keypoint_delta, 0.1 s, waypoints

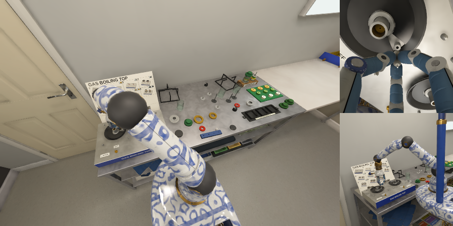R -315 606 397, 0 100 0, 72 0 69, 5, tips 0 -9 146, 9 6 146, -10 6 146. Base. Camera 1595, 0 77 64, 100 0 0

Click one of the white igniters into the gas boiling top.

R501500499503500506496500498t500512493i485492490m515491490 B500500500
